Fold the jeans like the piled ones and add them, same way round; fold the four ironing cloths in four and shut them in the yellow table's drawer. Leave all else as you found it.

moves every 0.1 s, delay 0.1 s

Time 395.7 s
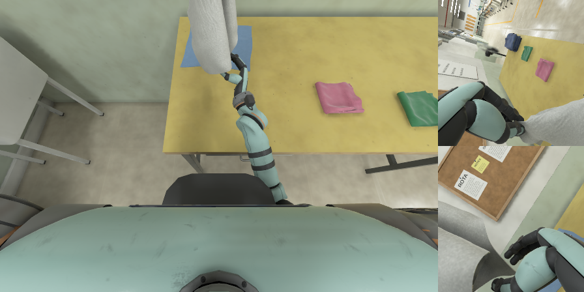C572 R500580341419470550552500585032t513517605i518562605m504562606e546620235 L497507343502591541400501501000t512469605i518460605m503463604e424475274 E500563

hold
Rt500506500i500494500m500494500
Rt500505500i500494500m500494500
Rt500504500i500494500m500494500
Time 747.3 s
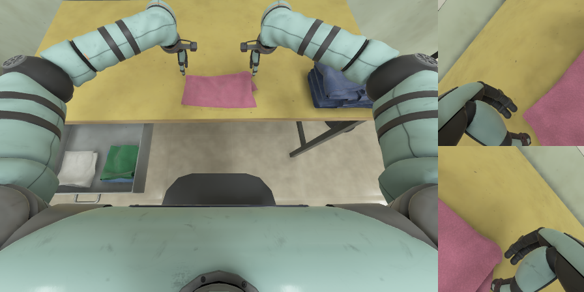C572 R532611364500598481500519598034t513516605i518563606m503562605e588559303 L464611364499598481501481402034t513484604i518437605m503437605e409559302 E500563

R504499462509500500500 L498500465509500499500
R503500463508500500500 L498501467508500500500
R503502465507500500500 L498501469507500500500
R503503469506500500500 L499502472506500500500
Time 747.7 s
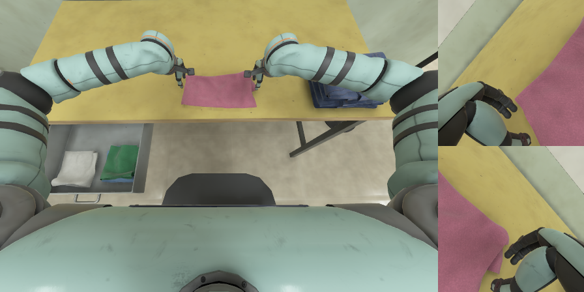C572 R534612348500600496500504600034t513516605i518563606m503562605e601560295 L463612350500600496501496400034t513484604i518437605m503437605e397561295 E500563

R502502475505500500500 L500503477505500500500
R501501485 L500501486
hold
L500499499
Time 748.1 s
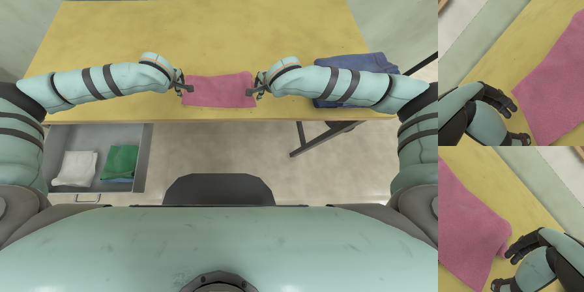C572 R534613340500600502500498600034t513516605i518563606m503562605e605562291 L463613343500600502501502400034t513484604i518437605m503437605e393564291 E500563

R499499499500500500500
hold
R500498499
R500499499 L500499499
R499504500500498500500 L500504500500501500500
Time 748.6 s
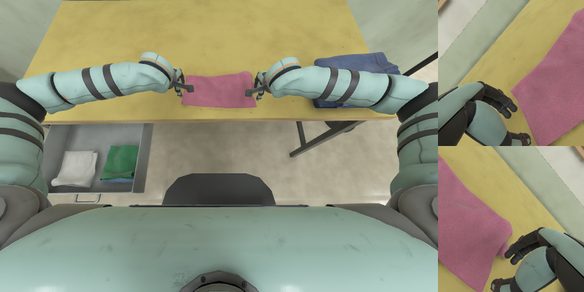C572 R534613340500600502500498600034t513516605i518563606m503562605e605563291 L463613343500600501501501400034t513484604i518437605m503437605e393564291 E500563

R498510500500496500500 L501510500500502500500
R498513500500495500500 L501514500500502501500
R498514500500494500500 L502515500500502500500
R497515500500493500500e499505500 L502514500500503500500
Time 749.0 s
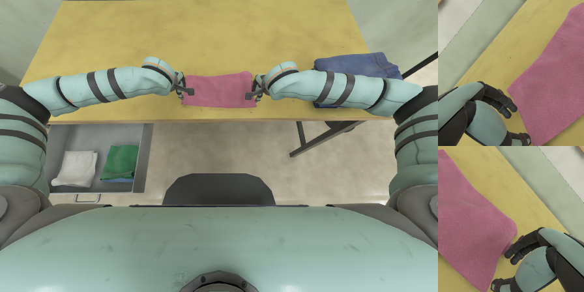C572 R534618340500600501495499600034t513516605i518563606m503562605e605565290 L463618343500600501498501400034t513484604i518437605m503437605e394566290 E500563

R497515500500494500500 L501515501500503500500
R498513500500495500500 L501514501500502500500
R498511500500495500500 L501511500500502500500
R499506500
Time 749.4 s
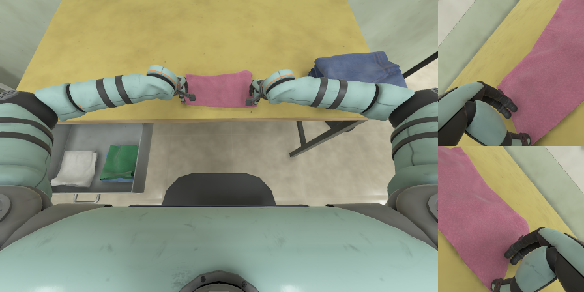C572 R533624340500600501485499599034t513516605i518563606m503562605e605567289 L464624343500600501495501400034t513484604i518437605m503437605e394569289 E500563

L500500499
hold
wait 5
R499500500 L500500499
R499502500 L500501499
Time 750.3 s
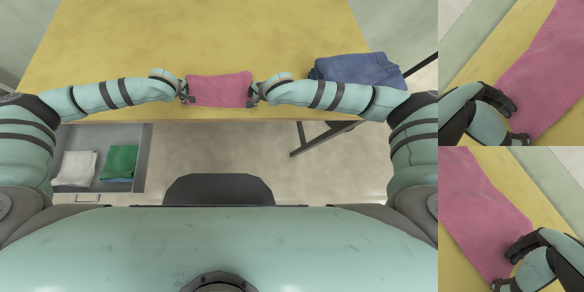C572 R532626341500600501483499599034t513516605i518563606m503562605e605568289 L464626344500600501493501400034t513484604i518437605m503437605e395570289 E500563

R500503499 L500501499
R500503498 L500501499
L500502499
L500501499m500501500
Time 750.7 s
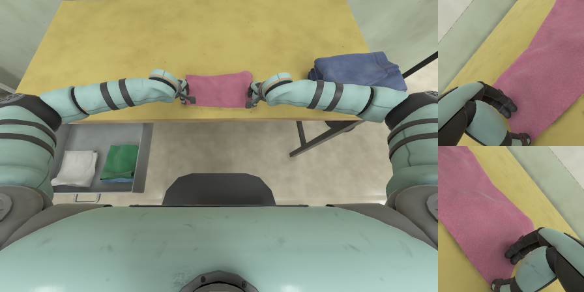C572 R532627341500600501483499599033t513517604i518563606m503562605e604568290 L464627344500600501493501400034t513484604i518437605m503437605e395571289 E500563

R500502499t500499500
Li500501500m501501500
R500501499 Li500501501
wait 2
Rt500502500i500497499m500498500 Lt500498500i500503500m500503500
R500501500t500504500i500494500m500495500 L500501500t500496500i500507499m499505500
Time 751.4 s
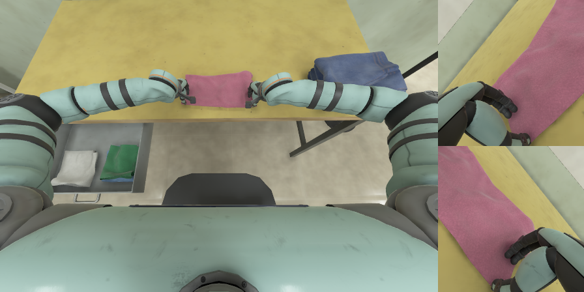C572 R532627341500600501483499599033t513516604i518563605m503562605e604568290 L464627344500600501493501400034t513484604i518437606m504438605e395571289 E500563

R500501501i500495500 L500501501
R500501502t500504500i500496500m500495500 L500500502t500496500i500506500m500505500
R499501502t500504500i500495500m500495500 L500500502t500496500i500505500m500505500
R499501502t500504500i500495500m500495500 L500501502t500496500i500504500
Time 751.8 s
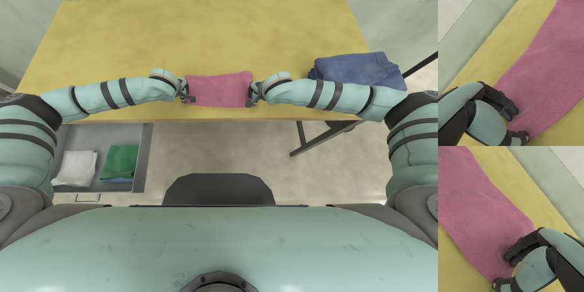C572 R532627342500600501483499599026t512518604i518557605m503557605e604568290 L464627345500600501493501400024t513480604i518443605m503443605e395571290 E500563

R500501503t500504500i500495500m500495500 L501501502t500496500i500505500m500505500
R500501503t500505500i500495500m500495500 L501501502t500496500i500505500m500505500
R500501502t500505500i500495500m500495500 L500501502t500496500i500505500
R500501502t500505500i500495500m500495500 L500501502t500496500i500505500m500505500
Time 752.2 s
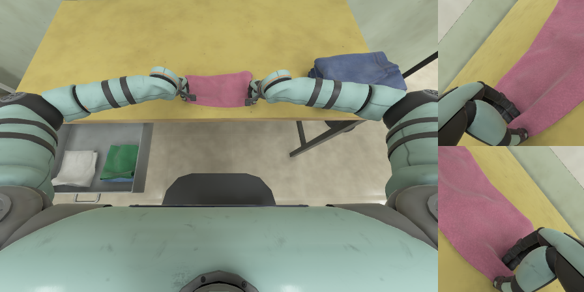C572 R532627343500600501483499599017t512521604i518551605m503551605e603568291 L464627346500600501493501400015t513477604i518449605m503449605e396571290 E500563

R500501502t501505500i500495500m500495500 L501501502t500495500i500505500m500505500
R500501502t501505500i500495500m500495500 L501501502t500495500i500505500
R499501502t500506500i500494500m500495500 L500501501t500495500i500505500m500505500
Rt500506500i500494499m500495500 Lt500495500i500505500m500505500
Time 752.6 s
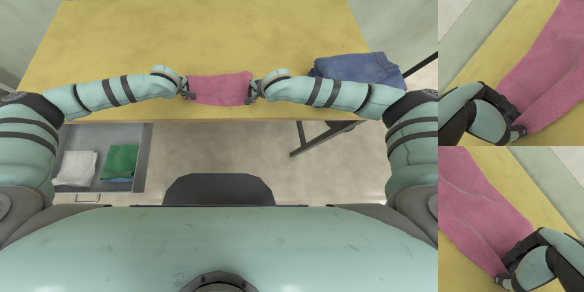C572 R532627344500600501483499599007t512526605i518546606m503545605e603568291 L464627348500600501493501400005t513472605i518454605m503454605e396571291 E500563

R500501500t500506500i500494499m500495500 Lt500494500i500505499m500505500
Rt500506500i500495499m500495500 L500501499t500493500i500506499m500505500
Rt501508498m500498499 Lt500493499i500504499m500505500
R501501500t503522491i498486494m501493496 Lt501483494i499511496m500505497
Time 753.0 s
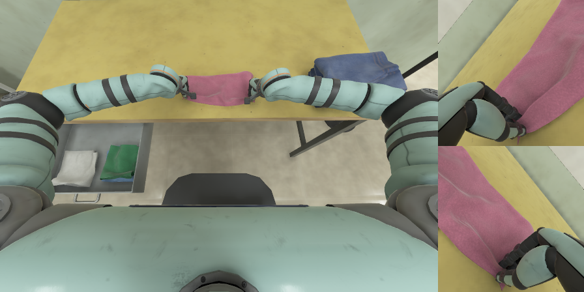C572 R531627345500600501483499599000t512528606i518542605m503540606e603568291 L464626348500600501493501400000t513471606i518457606m503459606e396571291 E500563

Rt505535482i496479488m501488493 Lt503470486i497519491m501510494
Rt505537480i496477486m501487493 Lt505461478i496525486m502513492
R500500499 Li495524486
hold
hold
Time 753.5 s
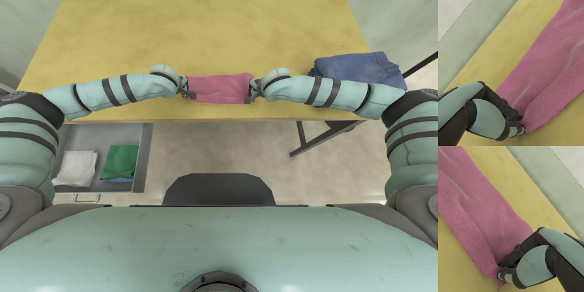C572 R531627345500600501483499599000t513532605i518541605m504539605e603568291 L464627348500600501493501400000t512469606i518459605m503461605e396571291 E500563

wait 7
R500494500499500500500 L499495500
R500487501 L499488501
R500482503500501500500 L500483503
R500480505500502500500 L501481504500500499500
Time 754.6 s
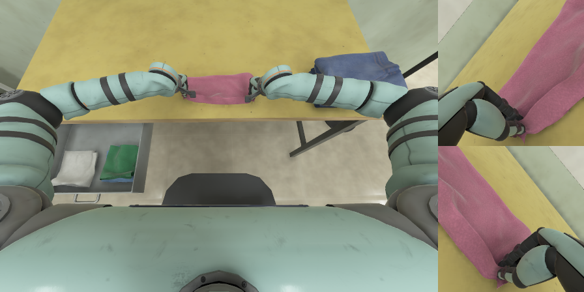C572 R532624345500600500483500599000t513532605i518541605m504538605e603567291 L464624348500600501493501400000t513469605i518459605m503462605e396569290 E500563

R499480508500503500500 L501482506499499499500
R499482511500503500500 L501484510
R500483515500503500500 L501486512500499500500
R500483517500503500500 L500486514501498500500
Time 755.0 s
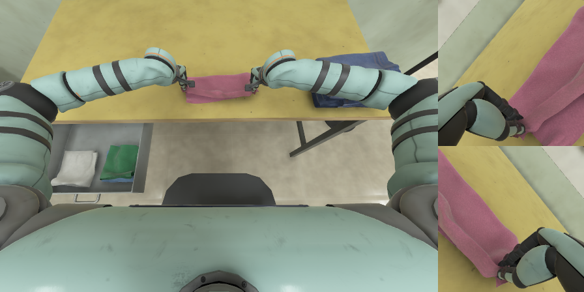C572 R531617349500600500487500599000t513532605i518541605m504538605e602563294 L464617351501600500494500400000t513469605i518459605m503462605e396566293 E500563

R500484518500503500500 L500486515
R500484518 L501486515500498500500
R500485518500502500500 L501487515
R500486519501503500500 L501488516
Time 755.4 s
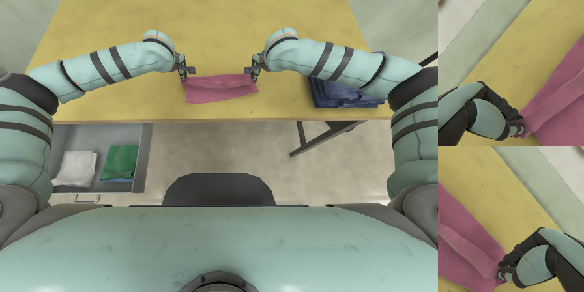C572 R531610357500600500491500600000t513532605i518541605m504538605e599559297 L464612358501600500497500400000t513469605i518459605m503462605e399563295 E500563

R500487519501502500500 L500489516501499500500
R499489518500502500500 L500489515501498500500
R500490517 L500490515
R501491516501501500500 L500492514500499500500
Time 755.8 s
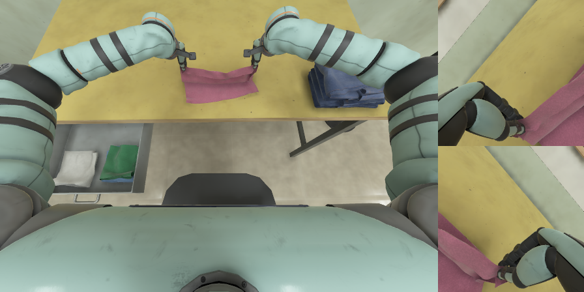C572 R531605366500600500494500600000t513532605i518541605m504538605e595557300 L465607365500600500499500400000t513469605i518459605m503462605e403560298 E500563

R500492515501501500500 L501493513
R500493513 L500494511
R500496507500501500500 L500496506
R499498501
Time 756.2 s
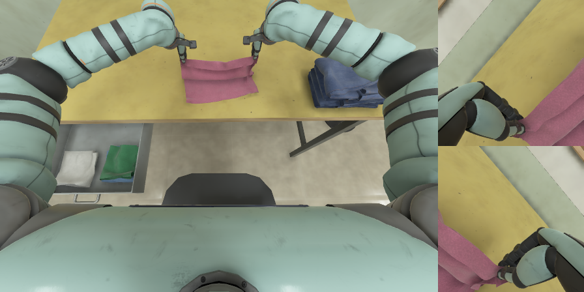C572 R531602373500600500496500600000t513532605i518541605m504538605e591555302 L464605372501600500500500400000t513469605i518459605m503462605e406559300 E500563

hold
hold
hold
hold
